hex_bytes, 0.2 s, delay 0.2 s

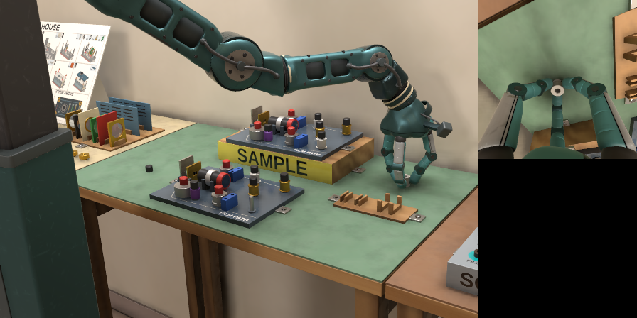R 299 463 1100, 0 100 0, -100 0 -3, 19, tips 0 -18 153, 16 9 153, -15 8 153. Base. Camera 480, -2 35 94, 100 6 0

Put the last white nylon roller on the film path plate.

83E8EB7607FC8028F4FC28008297F57CB7E57E88337E77E5800800800
